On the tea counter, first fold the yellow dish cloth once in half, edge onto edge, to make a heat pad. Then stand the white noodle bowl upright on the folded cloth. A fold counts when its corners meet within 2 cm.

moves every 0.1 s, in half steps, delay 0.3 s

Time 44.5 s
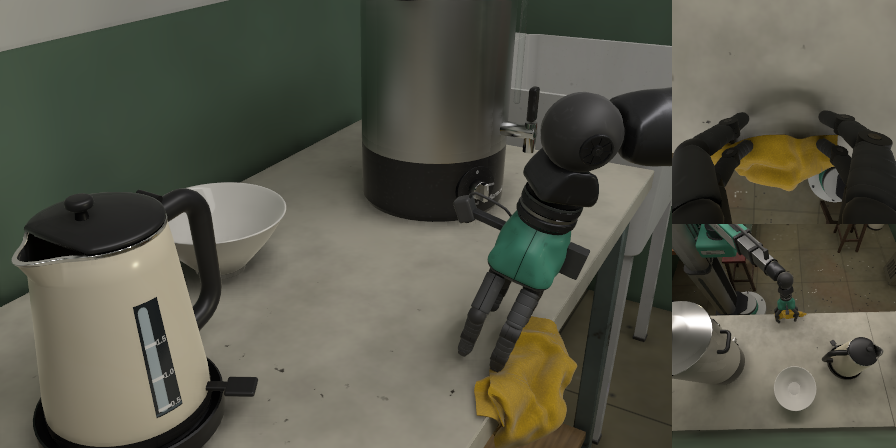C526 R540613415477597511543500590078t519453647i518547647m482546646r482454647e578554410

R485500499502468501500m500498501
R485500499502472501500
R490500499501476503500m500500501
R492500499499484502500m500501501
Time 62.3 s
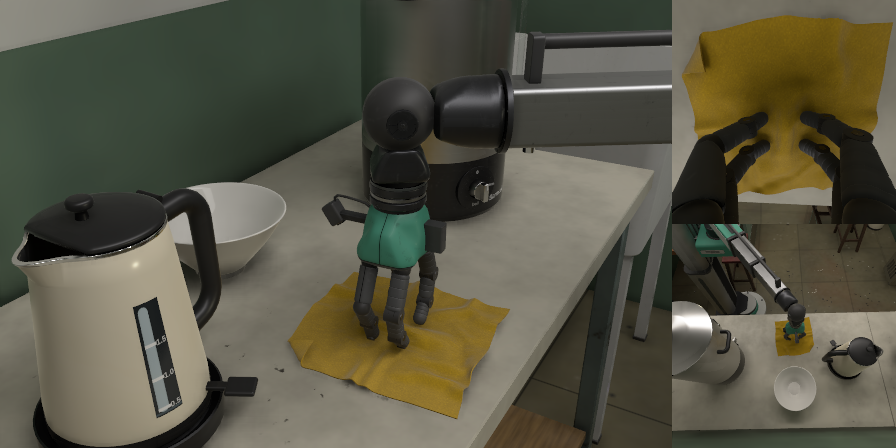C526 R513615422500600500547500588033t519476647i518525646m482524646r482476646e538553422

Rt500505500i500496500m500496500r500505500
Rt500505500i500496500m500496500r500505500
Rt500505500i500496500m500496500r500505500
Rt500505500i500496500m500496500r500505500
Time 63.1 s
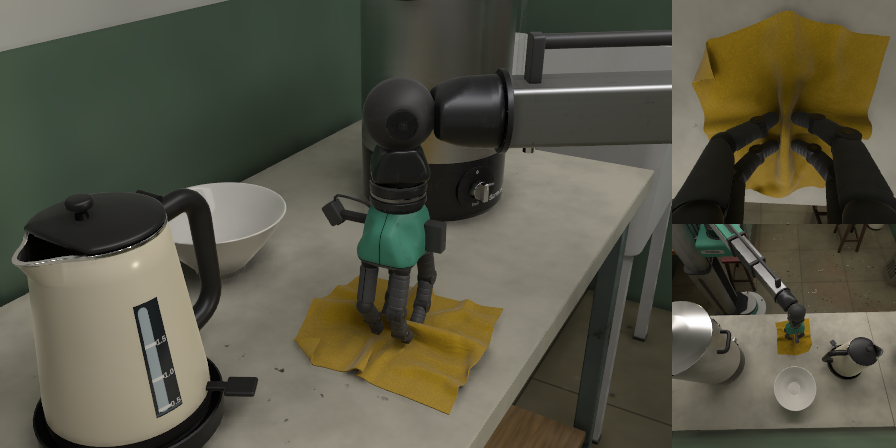C526 R513615422500600500547500588010t519489647i518515646m482515646r482487646e538553422

Rt500505500i500495500m500495500r500505500
Rt500505500i500495500m500495500r500505500
Rt500505500i500494500m500495500r500506500
Rt500501499i500498499m500494499r500507499
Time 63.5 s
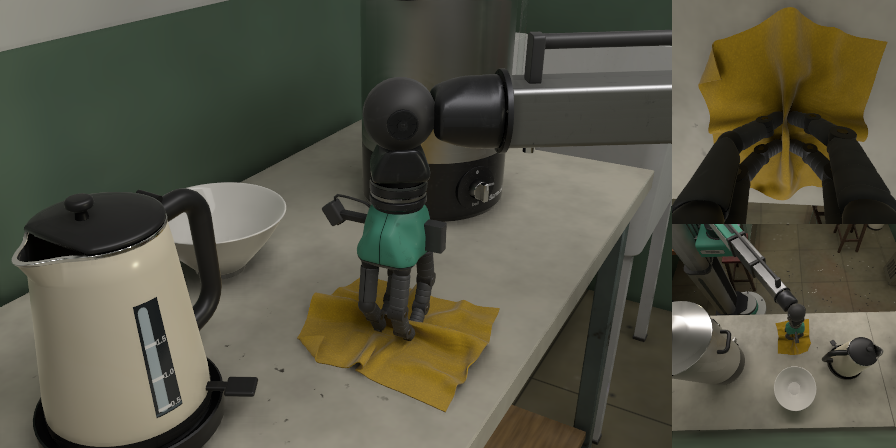C526 R513615422500600500547500588000t519495647i518511647m482510647r482493647e538553422

Rt500509496i500488495m500489495r500511495
Rt500519490i500474487m500475487r500524486
Rt500527484i500463477m500464477r500535476
Rt500529482i500461475m500462475r500537474
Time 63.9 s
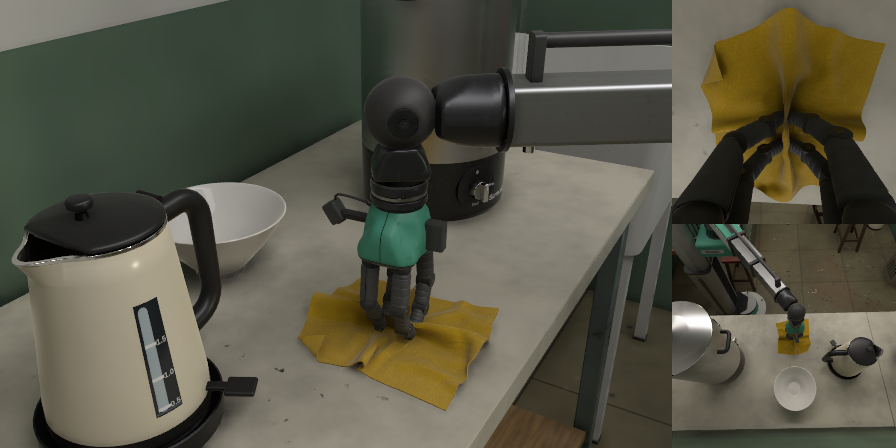C526 R513614422500600500547501588000t519495648i518511648m482510648r482494648e538553422

Rt500528482
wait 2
R499502502490500505500
R501500503479500512500
R502494505469500516500
R502486505464500519500
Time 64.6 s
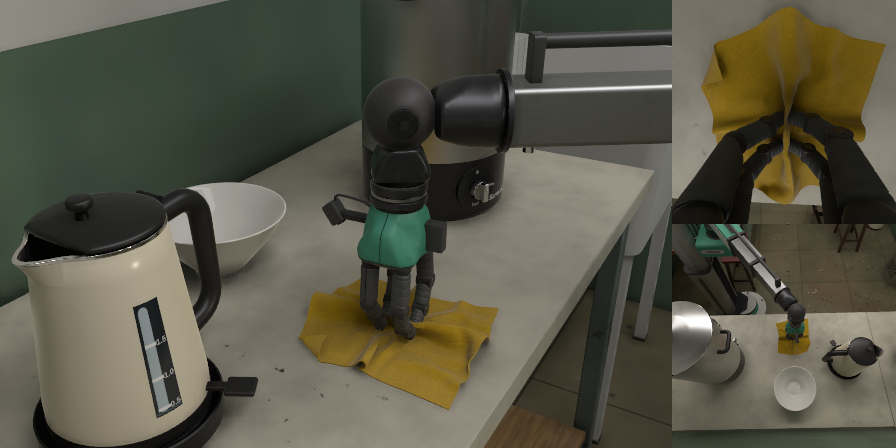C526 R513614422499600499547501588000t519496647i518511647m482510647r482495647e539553424

R502476505460500522500
R502468505460500522500
R502460505460500522500
R499454502460500522500
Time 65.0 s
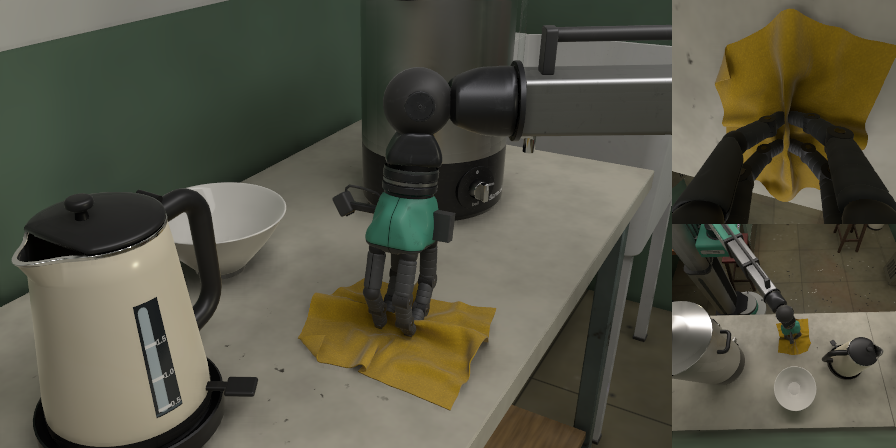C526 R513612422487596476546528585000t518496647i518511647m482509647r482494647e547553437

R499446497460500522500
R497442497460500522500
R494440492463500521500
R492440487466500518500
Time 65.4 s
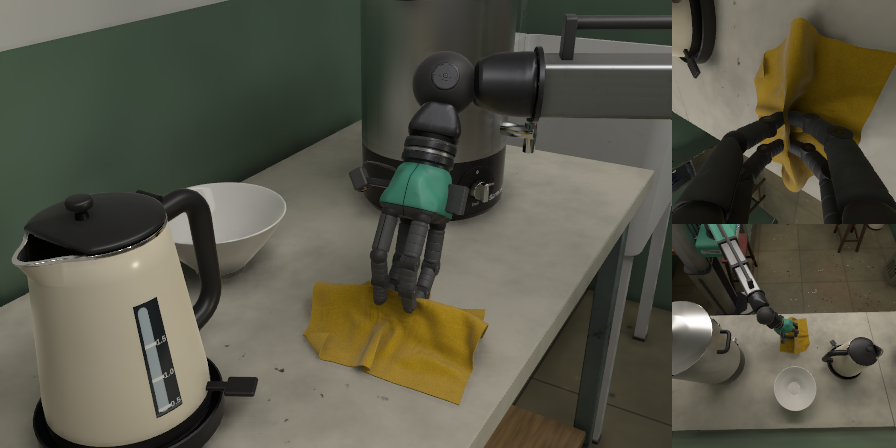C526 R513603422472581448538559571000t518497647i518510647m482509647r482494647e556553451

R493452485474500514500
R494466487482500508500
R495482490490500505500
hold
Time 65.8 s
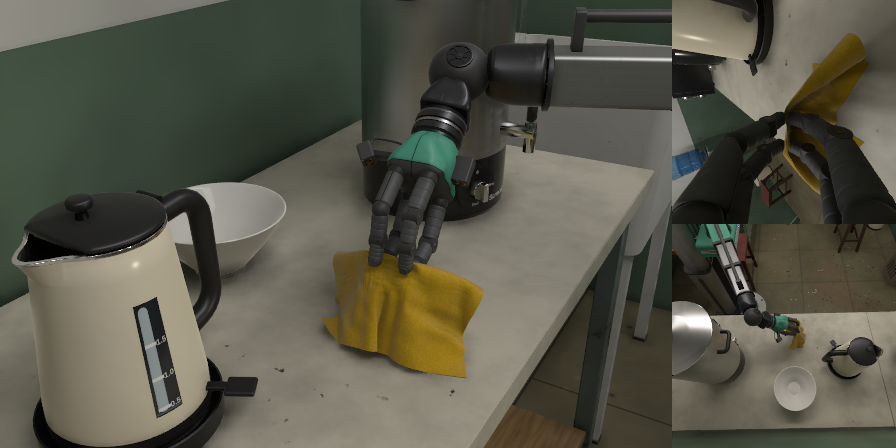C526 R511590419462560430528580553000t518496647i518510647m482509647r482494647e559553457

hold
hold
hold
R508504513503500499500
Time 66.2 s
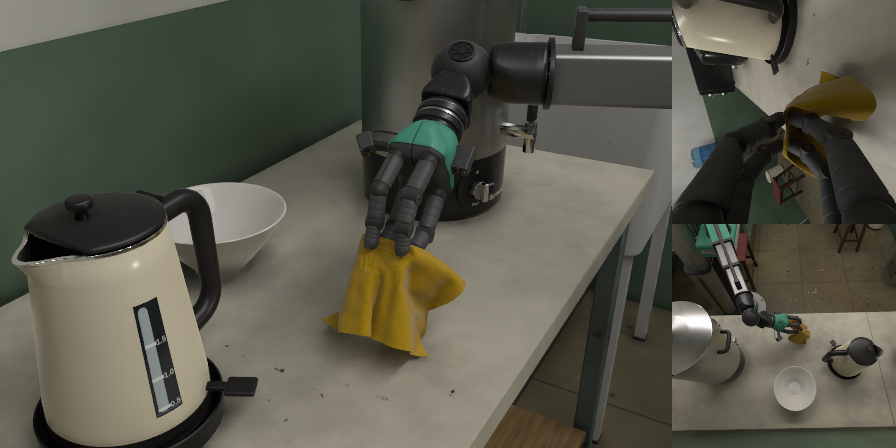C526 R510587417460554426526584548000t518496647i518510647m482509647r482494647e559553457

R517508529505500498500
R523516542508500494500
R526524547513500492500
R526530547516500491500
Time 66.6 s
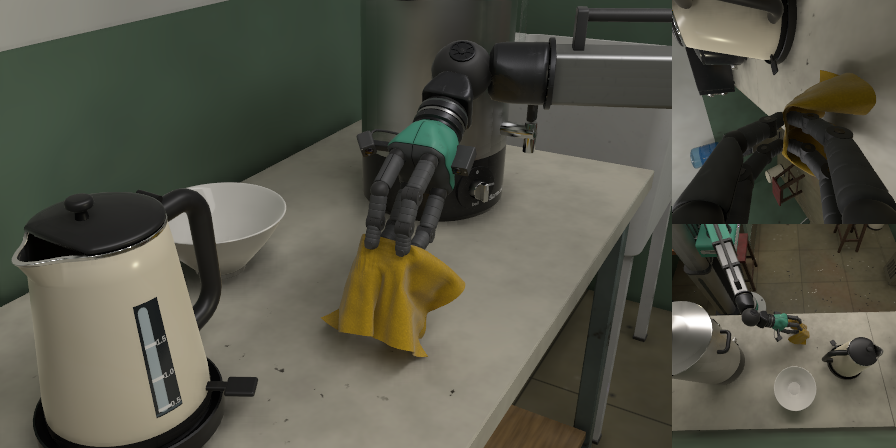C526 R512587419460555427526583549000t518496647i518510647m482509647r482494647e561553459

R524534545519500490500
R523538542521500488500
R522540540526500486500
R520542539529500485500
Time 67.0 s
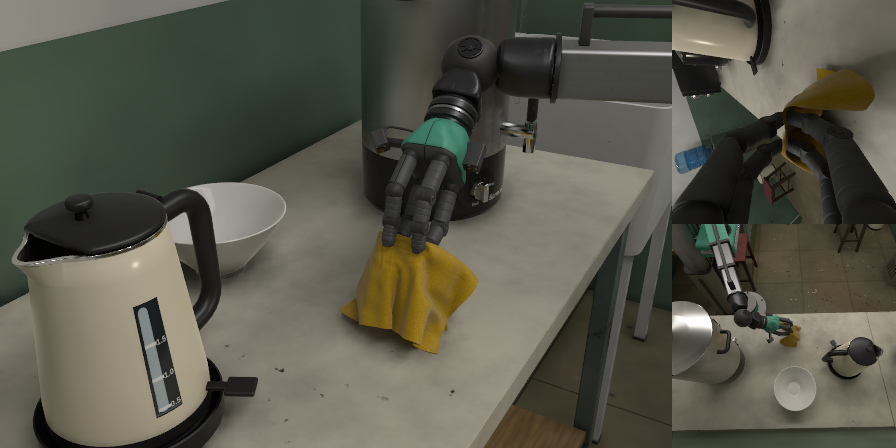C526 R517593429464564433531577557000t518496647i518510647m482509647r482494647e564553465

R520542539529500485500
R522542540529500483500
R522540540532500482500
R523534542532500482500
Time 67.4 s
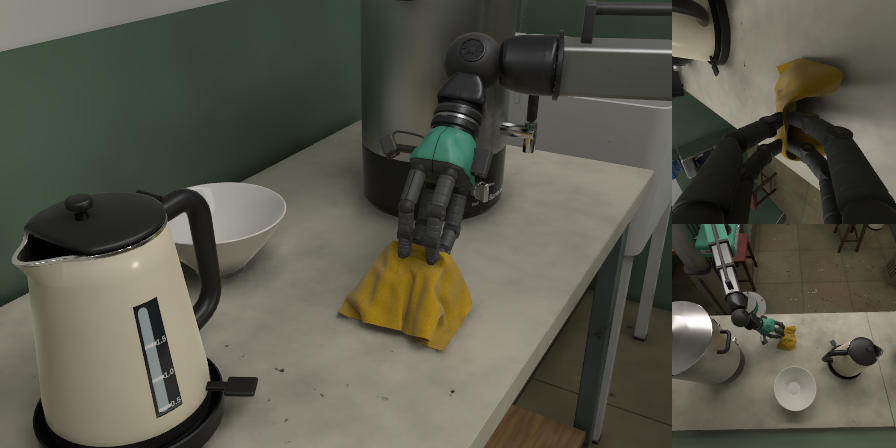C526 R522602439471580447538561570000t518496647i518510647m482509647r482494647e564553465

R524528545529500485500
R521518537523500489500
R514510526515500493500
R508506513508500494500
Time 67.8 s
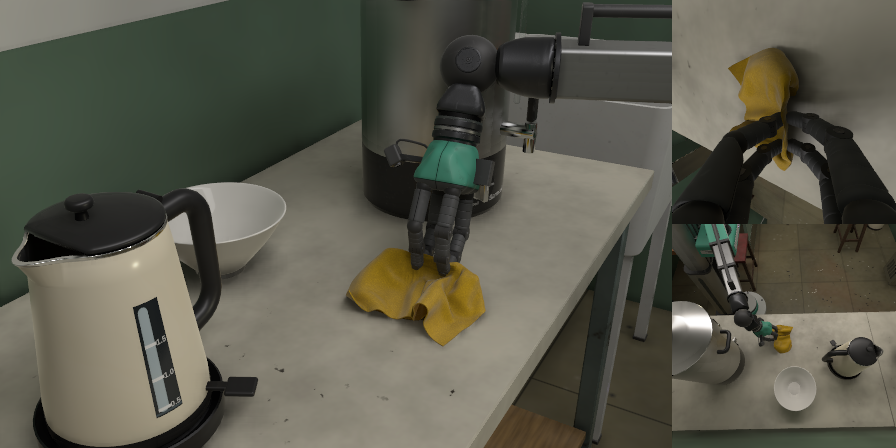C526 R528610449482593467544538581000t518497647i518510647m482509647r482494647e563553463

R502502505
R500500500500500500500
R500500500
Rt501527483i500463476m500463476
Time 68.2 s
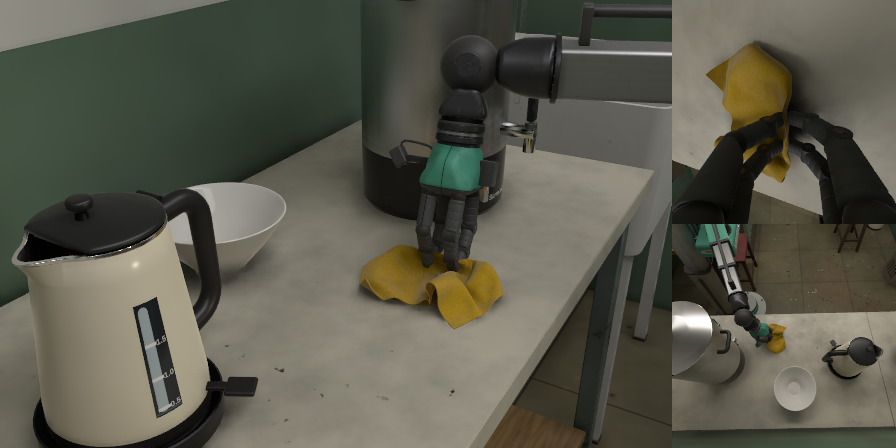C526 R530612454487596476546527585000t518497647i518510647m482509647r482494647e563553463

Rt501518489i500472484m500472484r500526483
Rt501499497i500492495m500493495r500505495
Rt501486499i500507499m500508499r500489499
Rt501485500i500511500m500511500r500486500
Rt500486500i500513501m500513501r500485500
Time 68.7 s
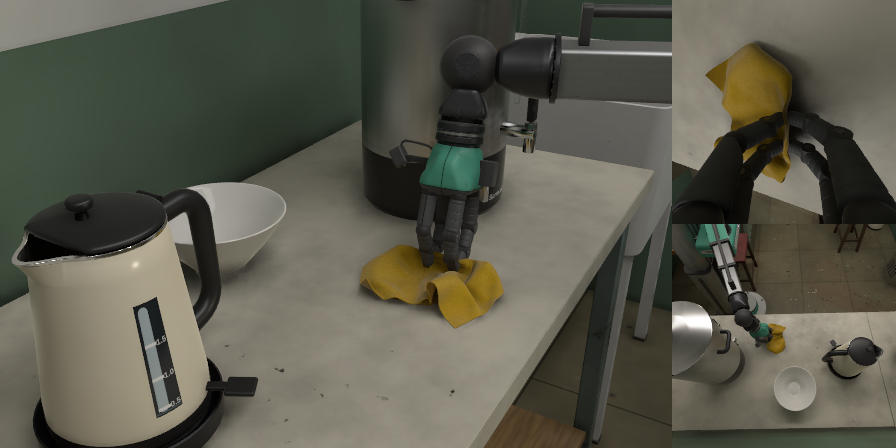C526 R530612454487596476546528585000t518495647i518509646m482509647r482494647e563553463

Rt500495500i500506501m500506501r500493501
hold
Rm500499500
Rt500501500r500501500
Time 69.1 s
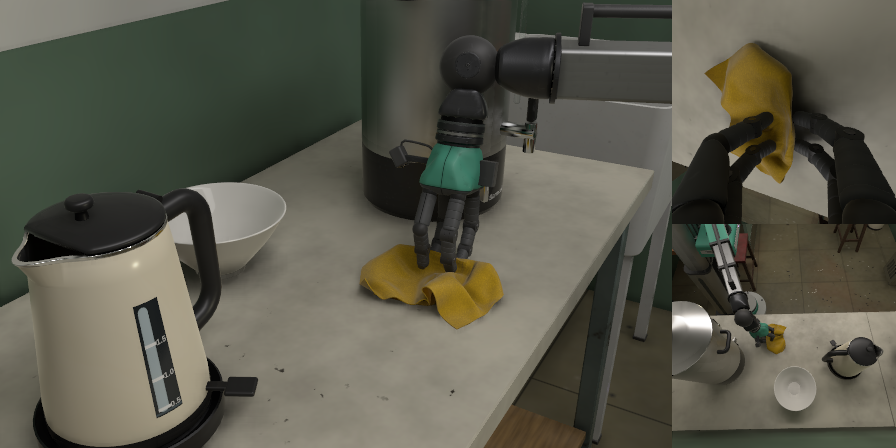C526 R530612454487596476546528585024t519479646i518520646m482520646r482480646e563553463

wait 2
R500496500
R500482500e500482500
R500466500e500466500
R500456500e500458500
R500456500e500456500
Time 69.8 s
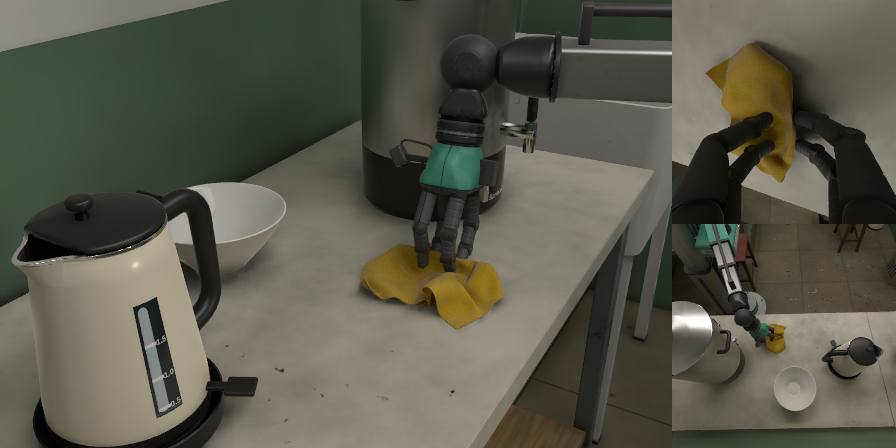C526 R530611454487596476546528585023t519481646i518519646m482519647r482480647e563552463

R500466500e500466500
R500482500e500482500
hold
hold
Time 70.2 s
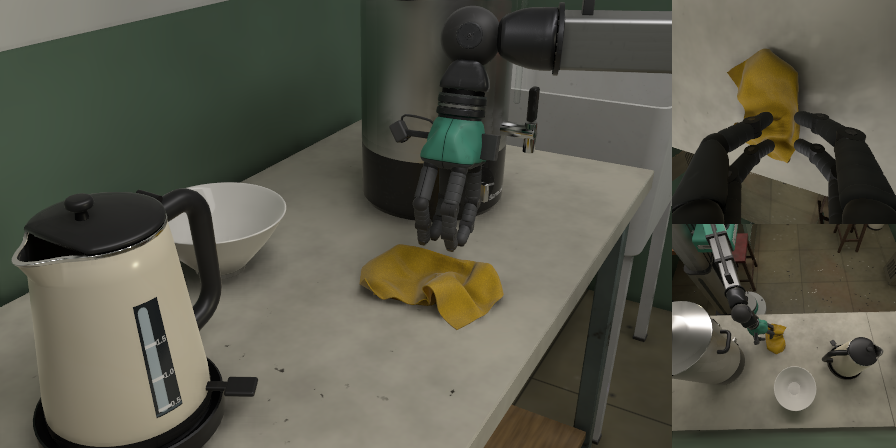C526 R530602454487596476546528585023t519481646i518519646m482519646r482480647e563543463

R498504495503484497500t500497500i500503500m500503500r500497500
R497506490508468494500t500488500i500511500m500511500r500489500
R494508487512454491500t500487500i500513500m500513500r500487500
R493506483514444490500
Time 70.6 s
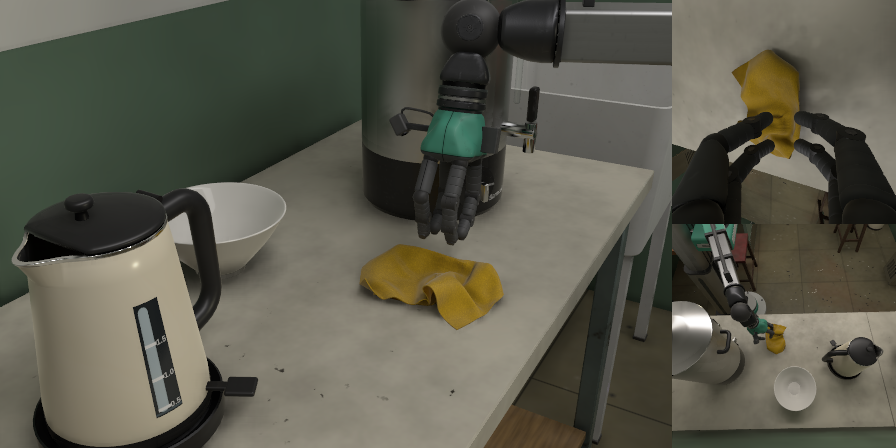C526 R530601453489596476542526587024t519480646i518520646m482520646r482480647e561542462

R492506482516440491500
R494504481516440491500
R496502482515440488500
R494500481515440488500
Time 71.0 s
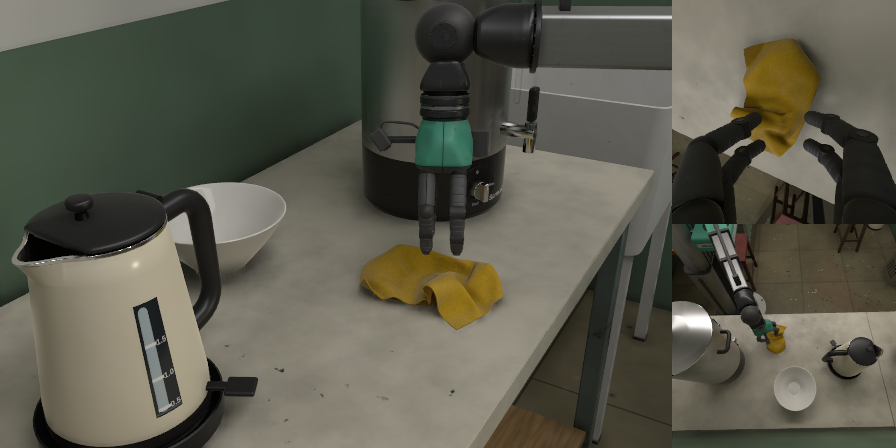C526 R529603450503599485506515599049t519468646i518532646m482532647r482468647e552542455

R494498481514440490500
R495496479514440490500
R495494479516438491500
R496494482516438491500
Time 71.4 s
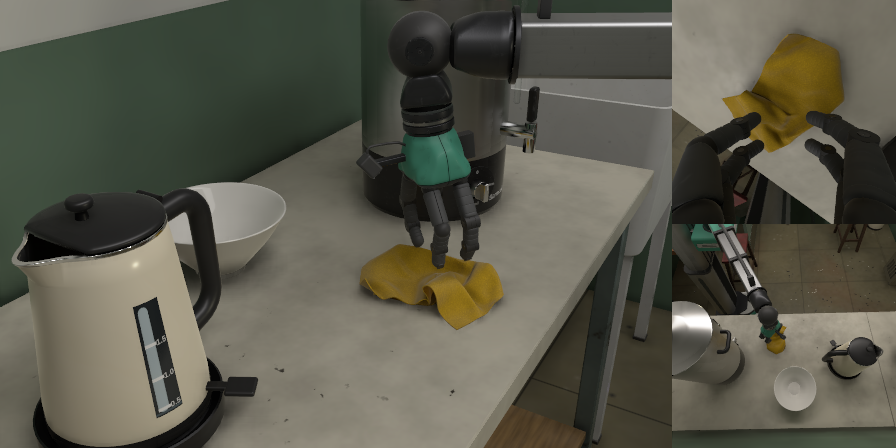C526 R529603447514599500462505592049t519467646i518533646m482533647r482467647e545542443

R499492480516440491500
R497490480514442490500
R497492484512454491500
R498494489509466493500
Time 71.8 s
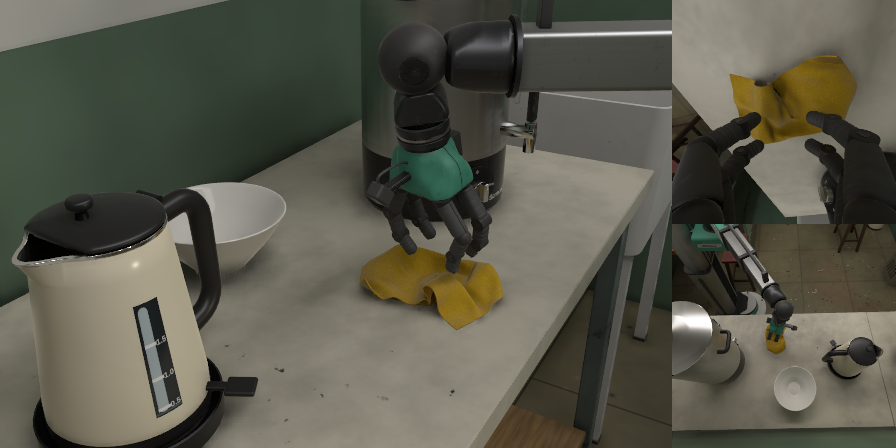C526 R528602443517597520424500565049t519467646i518533646m482533647r482467647e543542430

R499496496506482496500
hold
hold
R499500496
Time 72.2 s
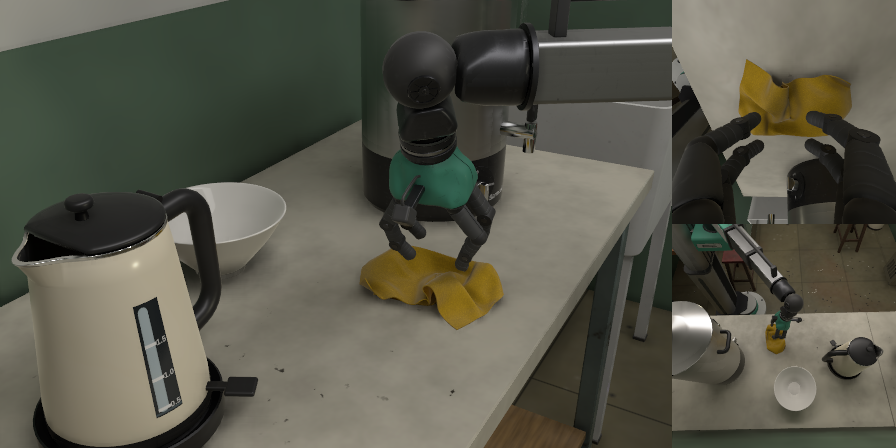C526 R527600441515594531410500543049t519467646i518533646m482533647r482467647e543542422

R496500492
R496500492
R498500495
R499500497
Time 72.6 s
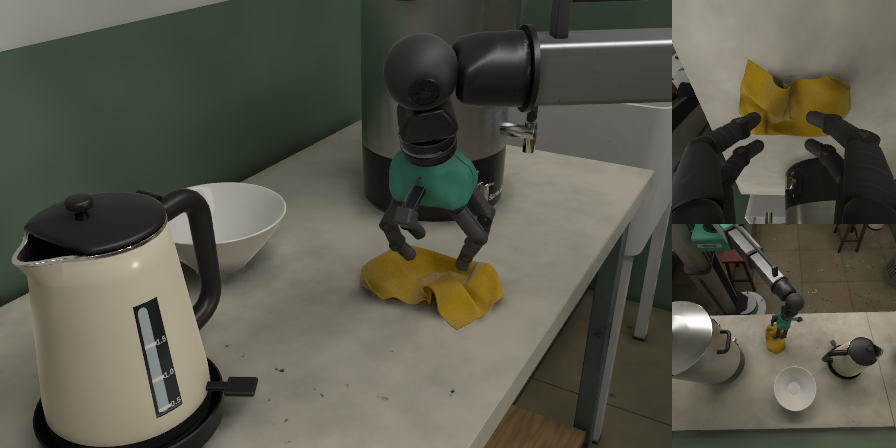C526 R527600440515594531410500543049t519467646i518533646m482533647r482467647e543542421

hold
hold
R500504500
R500518500e502516501
R500534500e502532501
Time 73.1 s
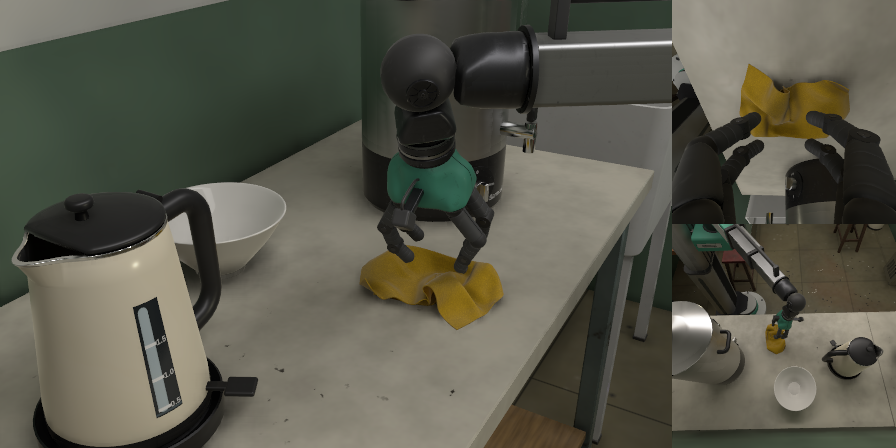C526 R527600439515594531410500543049t519467646i518533646m482533647r482467647e542542420

R500540500e502540501
R500534500e502534501
R500520500e502518501
hold
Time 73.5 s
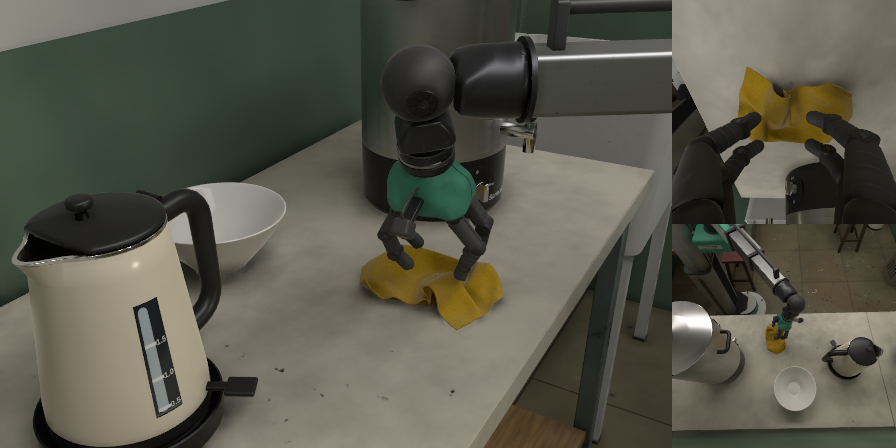C526 R527605439515594531410500543049t519467646i518533646m482533647r482467647e542548420

hold
hold
hold
hold
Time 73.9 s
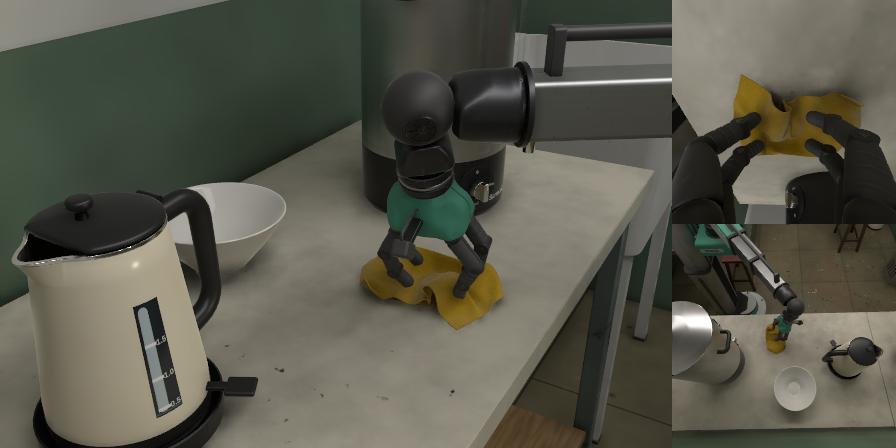C526 R527609439515594531410500543049t519467646i518533646m482533647r482467647e542551420

R500504500
R500506500
R500506500
R500506500
R500508500
R500510500
